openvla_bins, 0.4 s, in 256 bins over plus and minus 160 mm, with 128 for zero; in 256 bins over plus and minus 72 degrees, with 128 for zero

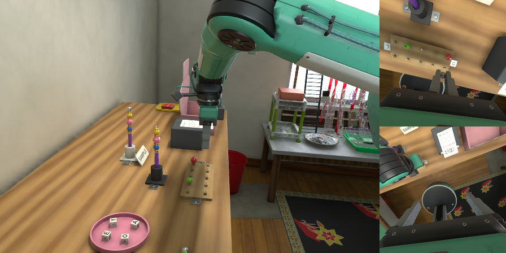R 188 -227 865, -5 94 33, 28 -31 91, 110. L 46 49 864, -5 94 33, 2 -33 94, 11. Base. Camera 414, 5 -94 -33

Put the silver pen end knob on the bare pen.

128 128 128 128 128 128 255 84 87 84 130 101 118 0 128 128 128
